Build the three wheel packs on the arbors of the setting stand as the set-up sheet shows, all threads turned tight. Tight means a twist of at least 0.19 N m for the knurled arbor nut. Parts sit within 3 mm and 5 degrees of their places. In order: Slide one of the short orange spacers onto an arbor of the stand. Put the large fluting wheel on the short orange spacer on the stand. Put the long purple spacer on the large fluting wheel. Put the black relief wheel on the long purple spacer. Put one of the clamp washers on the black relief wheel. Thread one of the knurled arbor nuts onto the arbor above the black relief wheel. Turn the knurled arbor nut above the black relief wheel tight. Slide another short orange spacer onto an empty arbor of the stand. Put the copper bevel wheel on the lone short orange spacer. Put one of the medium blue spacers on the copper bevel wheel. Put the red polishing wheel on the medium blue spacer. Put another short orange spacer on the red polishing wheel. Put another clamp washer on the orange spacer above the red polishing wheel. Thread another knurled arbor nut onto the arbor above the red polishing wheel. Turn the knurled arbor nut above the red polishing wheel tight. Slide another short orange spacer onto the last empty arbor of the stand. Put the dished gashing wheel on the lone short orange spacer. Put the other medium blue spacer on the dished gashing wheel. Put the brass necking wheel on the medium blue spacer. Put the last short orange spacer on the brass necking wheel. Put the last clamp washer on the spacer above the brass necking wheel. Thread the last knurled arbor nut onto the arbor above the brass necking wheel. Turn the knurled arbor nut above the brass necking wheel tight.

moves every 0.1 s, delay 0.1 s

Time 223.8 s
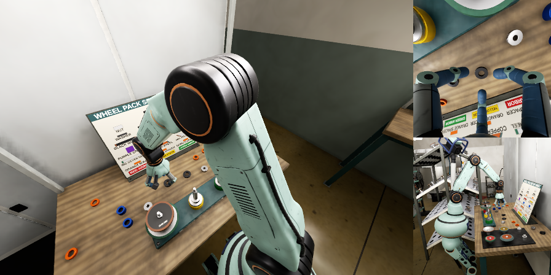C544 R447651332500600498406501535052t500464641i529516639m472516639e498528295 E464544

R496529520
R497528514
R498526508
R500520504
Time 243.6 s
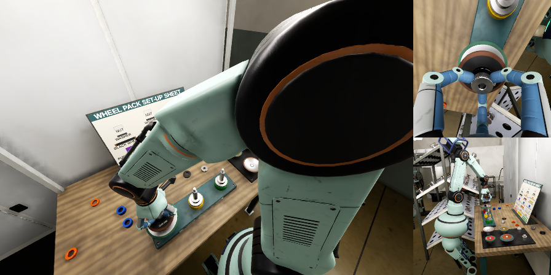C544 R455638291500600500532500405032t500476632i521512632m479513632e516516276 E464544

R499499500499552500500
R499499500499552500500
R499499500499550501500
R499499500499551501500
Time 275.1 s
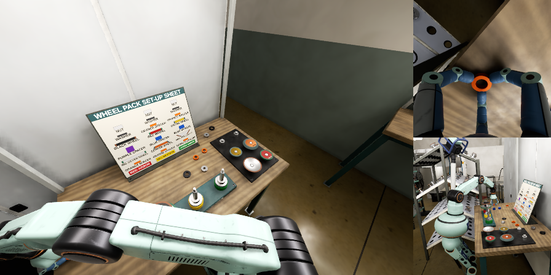C544 R369675268500600500563500578031t500476632i519511632m479511632e449578268 E464544

R506474502500499500500
R517464506i494497498
R528460511500499500500
R537464515500498500500
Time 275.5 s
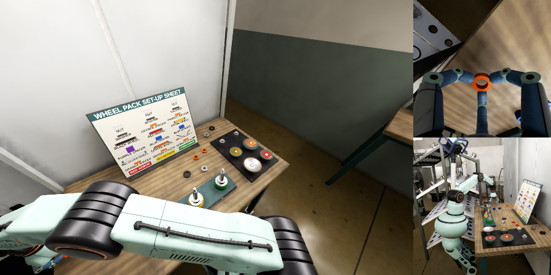C544 R373665270500600500562500578030t500476632i520511632m480512632e453568270 E464544

R542469517
R545474517500499499500
R547477518500499499500
R549480519500498499500
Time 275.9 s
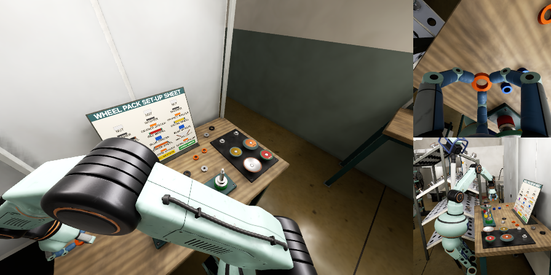C544 R390651276499600500561501579030t500476632i519511632m480512632e467546274 E464544

R549482519
R550483519500499498500
R550483519500498499500
R549483519500498499500
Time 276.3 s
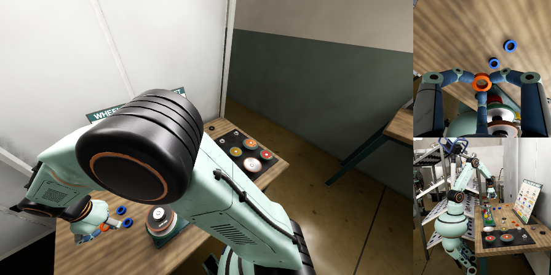C544 R412643285499600500559501581030t500476632i519511632m480512632e484531278 E464544

R549483520
R549483520500499499500
R550483520500498499500i494496497m505496498
R550483519
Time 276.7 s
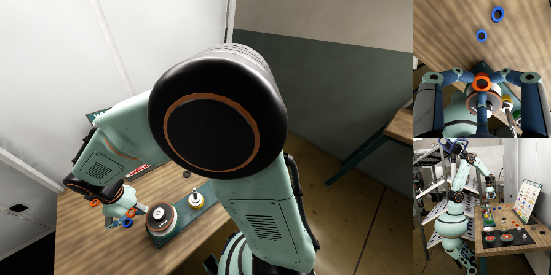C544 R434636293498600500557501582030t500476632i519511632m480512632e502521279 E464544

R549483519501499498500
R550483520501498498500
R550484520500498499500
R550487520
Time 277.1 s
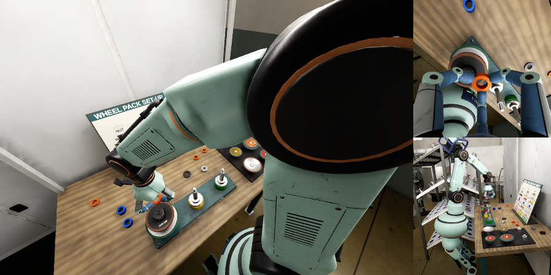C544 R455628302499600500555500584030t500476632i519511632m479511632e521515276 E464544

R550492520500499499500
R548502519501498499500
R543512517
R528519512501499498500
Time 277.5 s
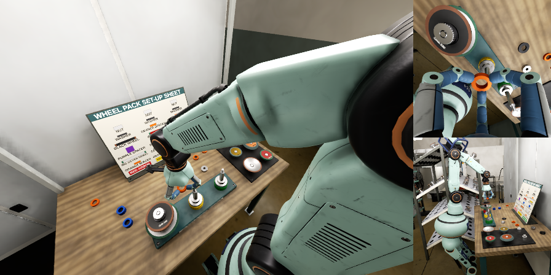C544 R477625310498600500553501585030t500476632i519511632m479511632e535512268 E464544

R513521506
R504513502
hold
R501500500500500500500i495495497m506497497
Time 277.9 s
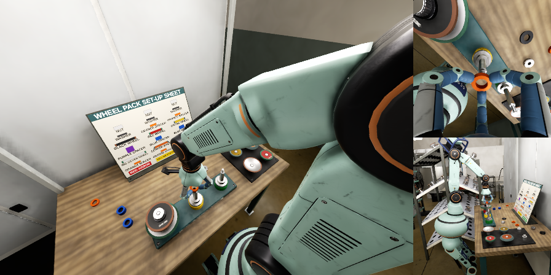C544 R485633313500600500552500586030t500476632i519511632m479511632e533512269 E464544

hold
hold
R498511501
R498520502
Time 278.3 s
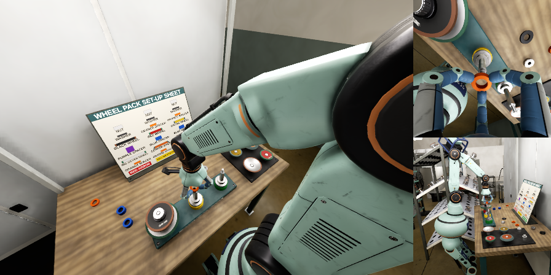C544 R485633313500600500552500586030t500476632i520510632m480511632e533512269 E464544

R499521502
R500518501
R501519500
R500522500
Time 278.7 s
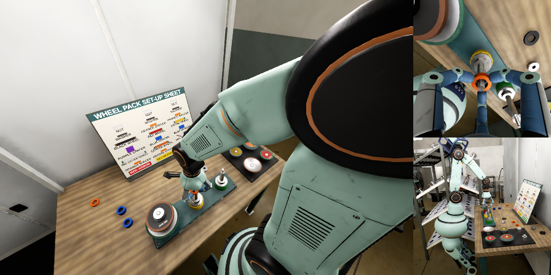C544 R485641314500600500552500586030t500476632i520510632m480511632e527514275 E464544

R500528500
R500530500
R500524500
R500515500
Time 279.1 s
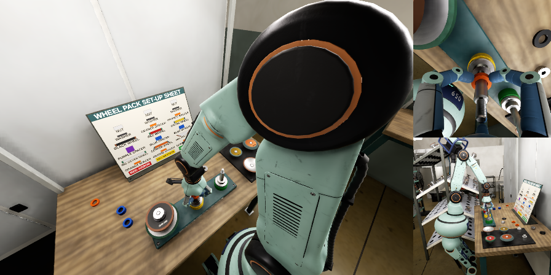C544 R485653314500600500552500586030t500476632i520510632m480511632e519517283 E464544

R500507500
hold
hold
R500500500t500502500i497498499m502498499
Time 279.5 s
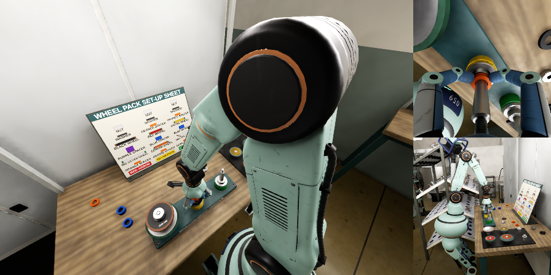C544 R485657314500600500552500586030t500476632i520510632m480511632e516518286 E464544

R500499500t500500501i499500500m501500500
R500499500t500498500i502501500m498501500
R500496500t500496500i503502500m497502500
R500486500t500492502i510506503m491505503
R500474500t500488509i520512514m482511514
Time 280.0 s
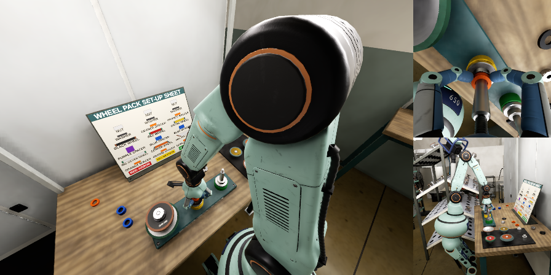C544 R485656314500600500552500586035t500474632i522511633m478512632e517518285 E464544

R500462500t500473513i527516513m473515513
R501453500t500469510i526516508m474515508
R503451502
R507452507500499500500
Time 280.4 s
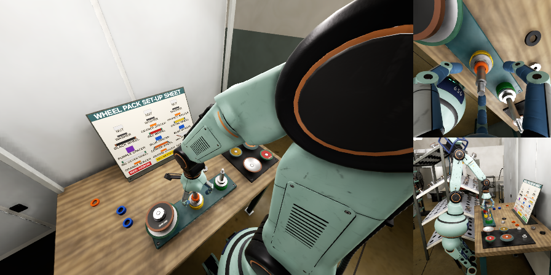C544 R485640314499600501552500586094t500446646i549527647m452527646e528513274 E464544

R516462518t500496500m497502500
R526473529499499499500
R532487536499499499500
R534497539500498499500
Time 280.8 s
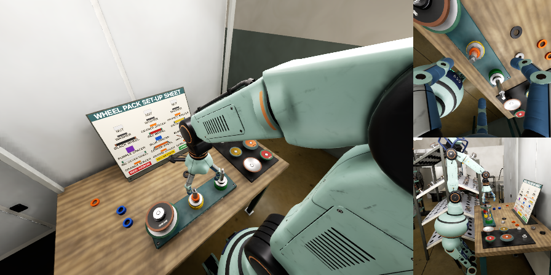C544 R492623321499600500550500586114t500435647i556532647m444532646e536512264 E464544

R536505539
R536509538501499499500
R536512539501498499500
R536515539
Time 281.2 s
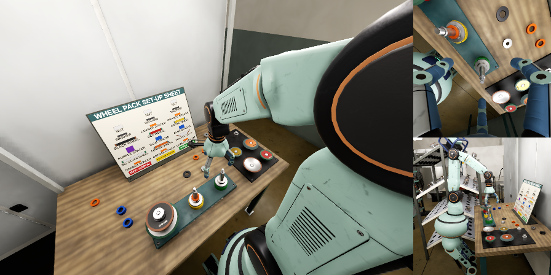C544 R507624337498600500548501587114t500435647i556532647m444532646e531513270 E464544

R535516538501499498500
R534516537501499498500
R535517537501498499500
R535517537
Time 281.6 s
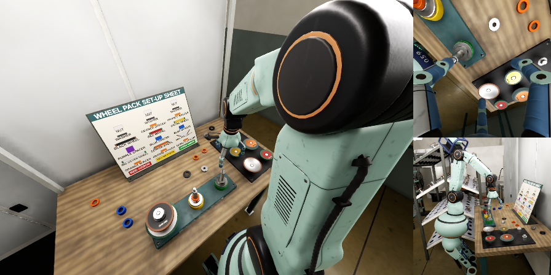C544 R522630354499600500546501589114t500435647i556533647m444532646e529515285 E464544

R535517537501499499500
R535517537501499499500
R534517537501498499500
R535517537
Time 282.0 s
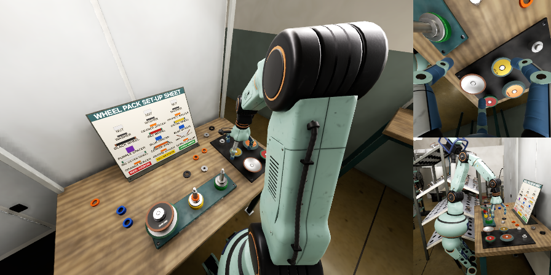C544 R536637370499600500544501590114t500435647i556533647m444532646e532521302 E464544

R534517537501499499500
R535517537501499500500
R534517536501498500500
R534518536
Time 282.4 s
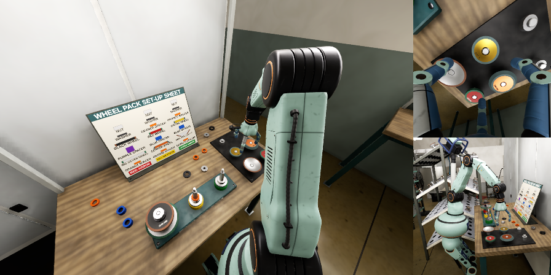C544 R551644386499600500542501591114t500435647i556533647m444532646e538530318 E464544

R531521534500499499500
R528523530500498499500
R519523520
R511520511
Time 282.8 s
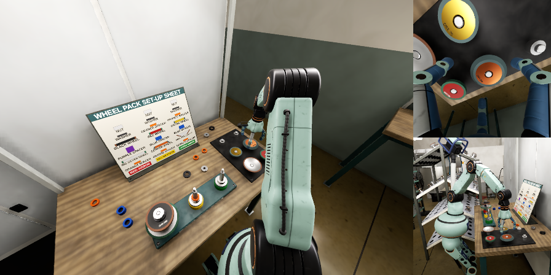C544 R565652401499600499540501592114t500435647i556533647m444532646e546543331 E464544

R504512504
hold
R500501500
hold
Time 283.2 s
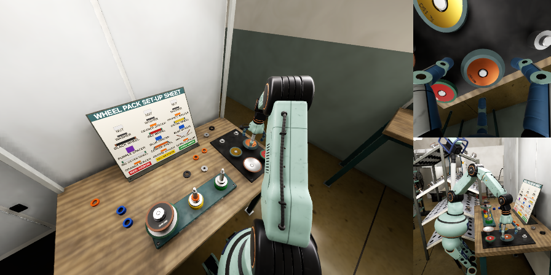C544 R568658404500600500540501592114t500435647i556533647m444532646e548547335 E464544

R500502500t500508500i496497500m505497500
R499508501501500500500
R499515502i496497500m505497500
R499517501t500501500i495498500m505497500
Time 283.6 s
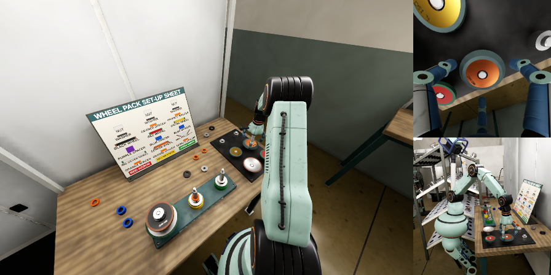C544 R567660404500600501540500592104t500442647i553530647m448530646e548548335 E464544

R500514500i495498500m505497500
R500508500t500501500i495498500m505497500
R500504500t500502500i495497500m501500500
Rt500504500i500499500
